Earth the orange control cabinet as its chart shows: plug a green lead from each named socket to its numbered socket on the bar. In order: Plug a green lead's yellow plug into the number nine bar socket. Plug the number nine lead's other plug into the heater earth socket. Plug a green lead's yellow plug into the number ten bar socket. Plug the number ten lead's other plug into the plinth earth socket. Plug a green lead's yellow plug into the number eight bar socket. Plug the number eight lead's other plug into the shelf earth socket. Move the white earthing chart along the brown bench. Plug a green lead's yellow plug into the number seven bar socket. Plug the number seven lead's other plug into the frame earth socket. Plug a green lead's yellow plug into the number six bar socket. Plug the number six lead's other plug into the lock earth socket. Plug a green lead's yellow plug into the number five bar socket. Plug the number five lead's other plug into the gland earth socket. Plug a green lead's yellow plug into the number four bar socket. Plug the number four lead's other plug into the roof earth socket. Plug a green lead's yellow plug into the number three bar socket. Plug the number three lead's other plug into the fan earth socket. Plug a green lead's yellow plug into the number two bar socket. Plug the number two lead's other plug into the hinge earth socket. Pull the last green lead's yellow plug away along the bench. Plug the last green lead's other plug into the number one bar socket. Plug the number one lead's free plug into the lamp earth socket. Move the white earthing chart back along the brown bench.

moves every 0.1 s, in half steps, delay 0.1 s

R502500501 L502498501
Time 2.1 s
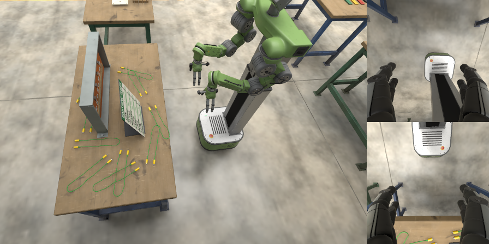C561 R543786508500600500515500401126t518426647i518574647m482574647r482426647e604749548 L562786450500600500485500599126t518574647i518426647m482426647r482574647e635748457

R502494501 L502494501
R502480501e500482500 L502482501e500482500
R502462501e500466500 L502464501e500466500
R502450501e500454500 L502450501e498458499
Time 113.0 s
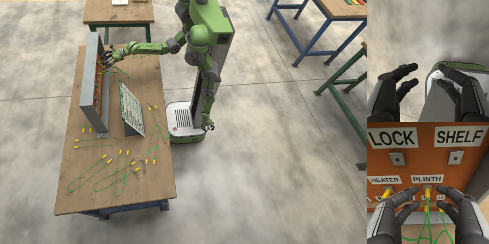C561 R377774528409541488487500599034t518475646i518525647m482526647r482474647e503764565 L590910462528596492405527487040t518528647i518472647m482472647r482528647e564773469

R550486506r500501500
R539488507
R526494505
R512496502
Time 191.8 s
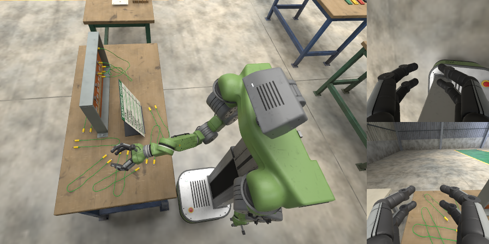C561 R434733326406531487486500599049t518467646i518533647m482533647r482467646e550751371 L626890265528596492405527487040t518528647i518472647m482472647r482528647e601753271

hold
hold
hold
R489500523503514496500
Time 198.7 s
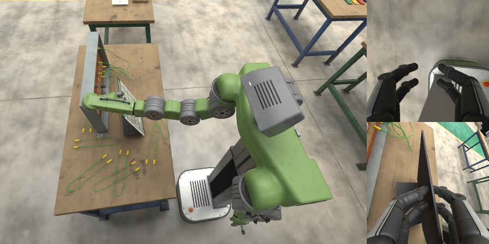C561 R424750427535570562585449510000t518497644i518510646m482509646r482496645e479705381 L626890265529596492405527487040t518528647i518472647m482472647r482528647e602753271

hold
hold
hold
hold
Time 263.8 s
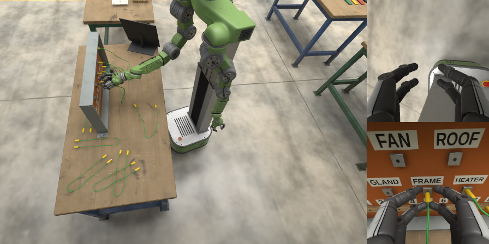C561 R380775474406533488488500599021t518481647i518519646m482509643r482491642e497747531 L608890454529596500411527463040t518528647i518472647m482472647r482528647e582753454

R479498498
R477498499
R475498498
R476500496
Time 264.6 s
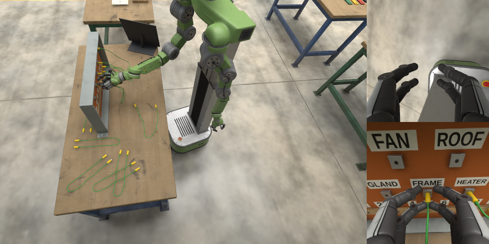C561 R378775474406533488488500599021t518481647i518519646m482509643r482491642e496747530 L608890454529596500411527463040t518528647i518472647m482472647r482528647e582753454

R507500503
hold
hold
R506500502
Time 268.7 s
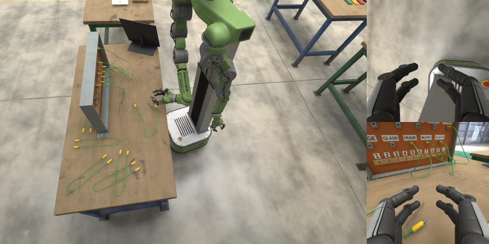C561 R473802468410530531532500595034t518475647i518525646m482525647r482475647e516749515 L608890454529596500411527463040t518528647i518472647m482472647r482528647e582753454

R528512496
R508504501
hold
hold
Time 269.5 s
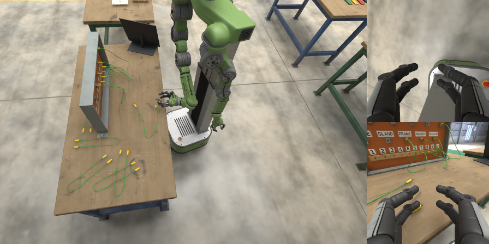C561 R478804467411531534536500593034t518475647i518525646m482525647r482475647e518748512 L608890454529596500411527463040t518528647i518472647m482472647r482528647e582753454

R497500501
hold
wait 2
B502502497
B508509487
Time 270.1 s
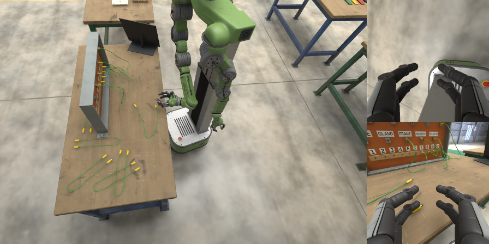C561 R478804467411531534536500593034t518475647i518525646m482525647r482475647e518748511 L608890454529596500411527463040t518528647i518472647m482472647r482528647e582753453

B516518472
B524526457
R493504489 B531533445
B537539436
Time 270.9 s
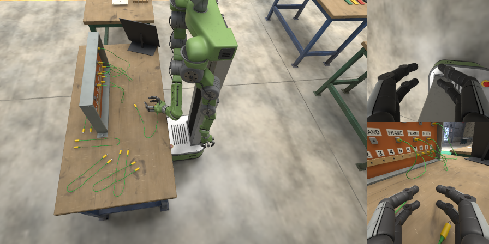C561 R453804457425531559562500578034t518475647i518525646m482525647r482475647e503749486 L574890406528596491404527492040t518528647i518472647m482472647r482528647e545753410

B537538437
B531532447
B523525458
B515516473
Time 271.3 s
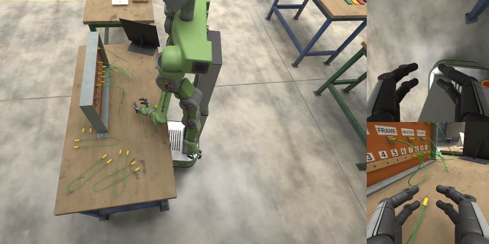C561 R436805455438531572576500565034t518475647i518525646m482525647r482475647e493749476 L545890382526596486404528510040t518528647i518472647m482472647r482528647e522753394

B507507488
hold
hold
hold
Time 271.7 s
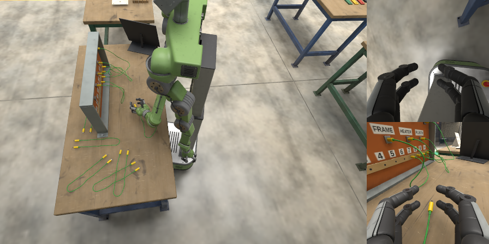C561 R435805456440531574577500563034t518475647i518525646m482525647r482475647e492749475 L542890380526596485405527512040t518528647i518472647m482472647r482528647e519753393

hold
hold
hold
hold
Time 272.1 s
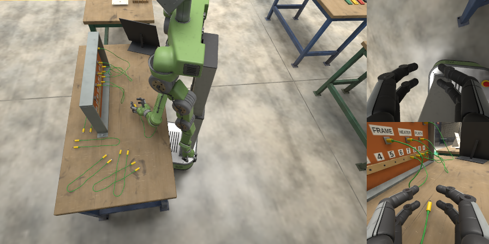C561 R435805455440531574577500563034t518475647i518525646m482525647r482475647e492749474 L542890380525596485405527512040t518528647i518472647m482472647r482528647e519753392

hold
hold
R501494508
R498490512
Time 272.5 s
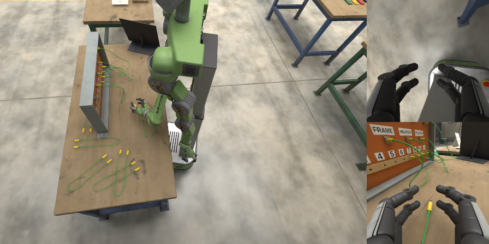C561 R435804455440531573577500563034t518475647i518525646m482525647r482475647e492748475 L542890380525596485404527512040t518528647i518472647m482472647r482528647e519753392

R497492510
R499498504500502500500
hold
hold
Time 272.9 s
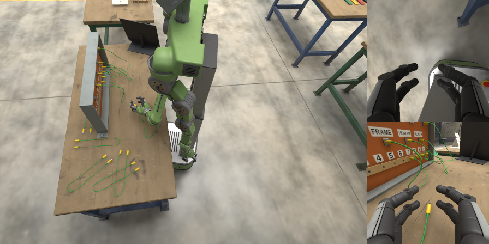C561 R435803457440531574578500563034t518475647i518525646m482525647r482475647e492748476 L542890380525596485405527512040t518528647i518472647m482472647r482528647e519753392

hold
hold
R501500504
hold
hold
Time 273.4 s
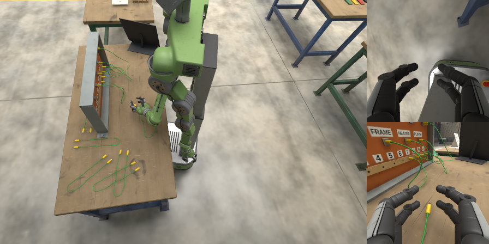C561 R435803457440531574578500563034t518475647i518525646m482525647r482475647e492748476 L542890380525596485405527512040t518528647i518472647m482472647r482528647e519753392

hold
R498512502500502500500t500505500i500496500m500494500r500506500
R496526502500506498500
R494536503500508498500t500505500i500496500m500495500
R494540501498508500500t500503499i500495499m500495498r500506498
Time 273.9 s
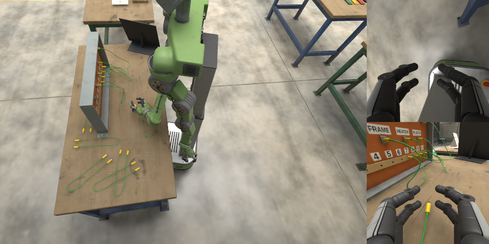C561 R435807457442531576580500561026t518479647i518521646m482521647r482480647e490749472 L542890380525596485404527512040t518528647i518472647m482472647r482528647e519753392

R496538501t500510497i500486496m500486495r500514495
R498532500498502498500t500501500i500499500m500498500r500502500
R500524502t500498502m500504502r500495502
R501516504t500495501i500506502
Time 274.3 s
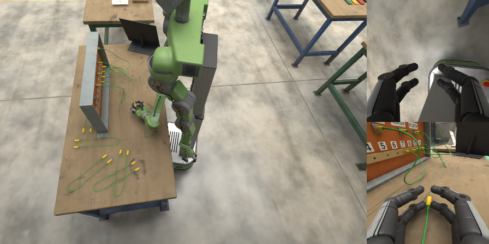C561 R434814457445531578582500558014t518484645i518515645m482514645r482487645e488751468 L542890380525596485405527512040t518528647i518472647m482472647r482528647e519753392

R500508502t500498500r500496501
Rt500499500
R498500502500500500500
R498500502r500499500
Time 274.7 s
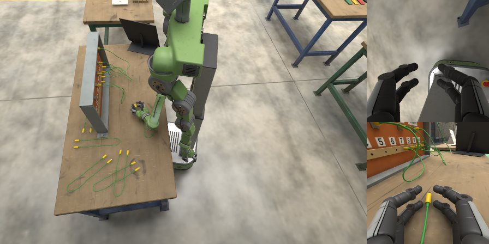C561 R434816457445531578582500558022t518481647i518519646m482519647r482482647e488751467 L542890380525596485405527512040t518528647i518472647m482472647r482528647e519753392

hold
Rm500491500r500509500
Rm500483494r500506499
Rm500483493r500517493
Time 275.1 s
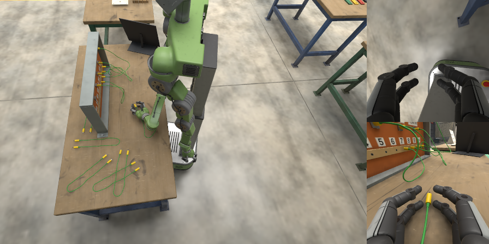C561 R434816457445531578582500558022t518481647i518519646m482512646r482486647e488751467 L542890380525596485405527512040t518528647i518472647m482472647r482528647e519753392

Rm500484492r500517493
R500500502m500484491r500516492
Rm500484491r500516492
hold
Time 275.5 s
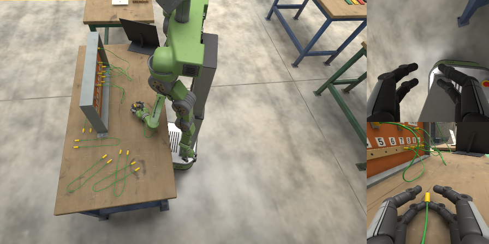C561 R434816457445531578582500558022t518481647i518519646m482507643r482489645e488751467 L542890380525596485405527512040t518528647i518472647m482472647r482528647e519753392

hold
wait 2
R500492502
R500480502
R500466502
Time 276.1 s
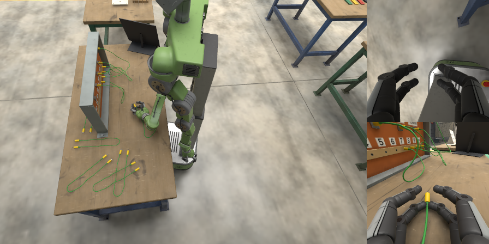C561 R434815457445531578582500558022t518481647i518519646m482507643r482489645e489751469 L542890380525596485405527512040t518528647i518472647m482472647r482528647e519753392

R498454502
R498456502
R498466502
R500482502
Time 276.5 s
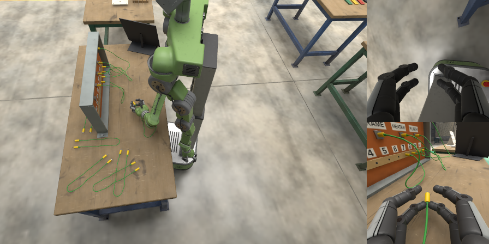C561 R434806457445532577581500558022t518481647i518519646m482507643r482490645e490748472 L542890380525596485405527512040t518528647i518472647m482472647r482528647e519753392

hold
hold
R498498502
hold
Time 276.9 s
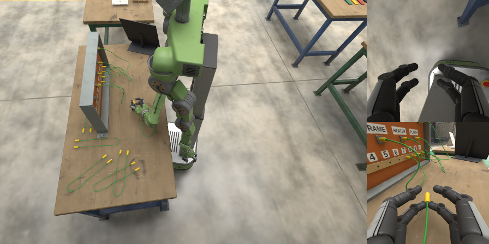C561 R434805457445531578582500558022t518481647i518519646m482507643r482490645e490748472 L542890380525596485405527512040t518528647i518472647m482472647r482528647e519753392

hold
B500499501
B497492508
B491480520
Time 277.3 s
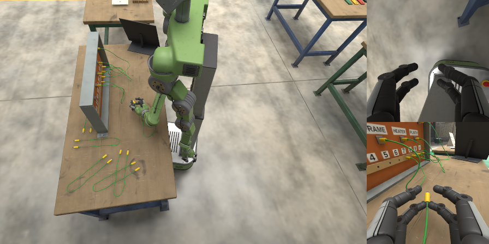C561 R434805457445531577581500558022t518481647i518519646m482507643r482490645e490748473 L543890381526596486404527511040t518528647i518472647m482472647r482528647e520753394

B486465534
B482454544
B480447550
B479446552
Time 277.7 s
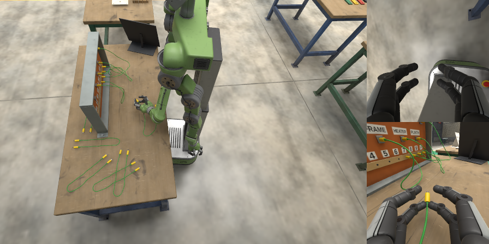C561 R443805465436531570574500568022t518481647i518519646m482507643r482490645e497748488 L560890402527596489404527499040t518528647i518472647m482472647r482528647e536753412

B481449549
B484458541
B489471529
B494486515
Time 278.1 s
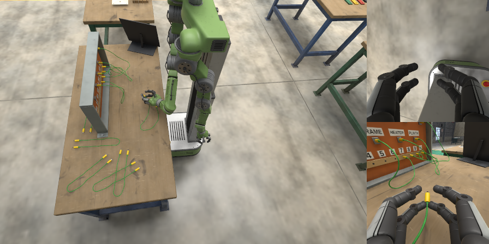C561 R452804475427531561565500576022t518481647i518519646m482507643r482490645e502748502 L575889426528596491404527488040t518528647i518472647m482472647r482528647e550753432

R497502490
hold
hold
hold
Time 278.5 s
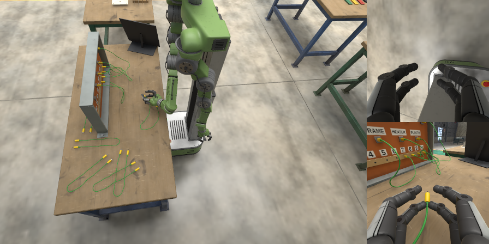C561 R452805473427531561564500577022t518481647i518519646m482507643r482490645e502748503 L576890426528596493405527487040t518528647i518472647m482472647r482528647e550753433

hold
R481494524500486500500
R457490537500470500500
R439486551500452502500
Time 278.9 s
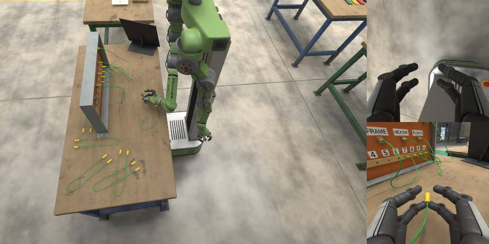C561 R448804477421531553556500583022t518481647i518519646m482507643r482490645e502750513 L576890427528596492405527487040t518528647i518472647m482472647r482528647e550753433

R428480557499442504500
R430478557501440504500
R439478552501442504500
R446482543499450504500
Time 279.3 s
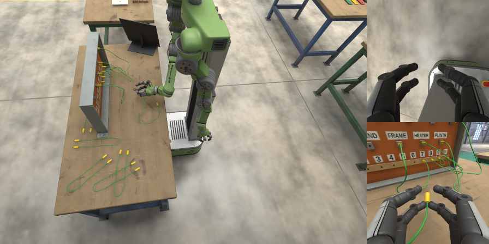C561 R433799487406530517518500598022t518481647i518519646m482507643r482490645e506752546 L576890427528596492405527487040t518528647i518472647m482472647r482528647e550753433

R449484536499458504500
R444488527499464504500
R435492518499470504500
R418494507500478502500
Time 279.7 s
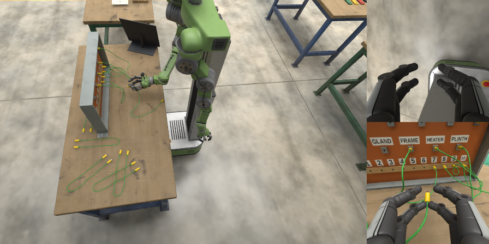C561 R420796492405529493492500600022t518481647i518519646m482507643r482490645e517749557 L576890427528596492405527487040t518528647i518472647m482472647r482528647e550753433

R399496501500486500500
R388496493500492500500
R386498489
R407500490
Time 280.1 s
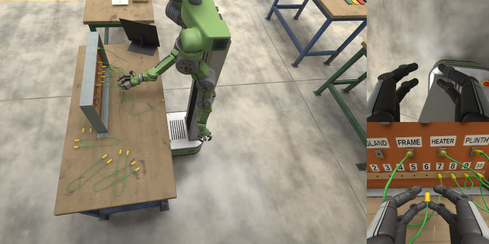C561 R399796491405529486486500599022t518481647i518519646m482507643r482490645e514752545 L576890427528596492405527487040t518528647i518472647m482472647r482528647e550753433

R434500493
R466500498
hold
hold
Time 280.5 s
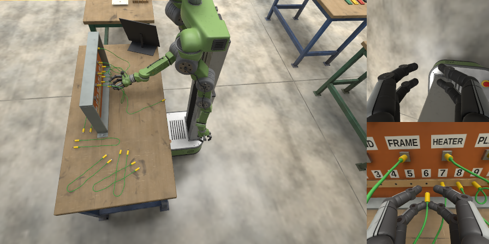C561 R390796490405529486486500599022t518481647i518519646m482507643r482490645e509752540 L576890427528596492405527487040t518528647i518472647m482472647r482528647e550753433

hold
hold
hold
hold
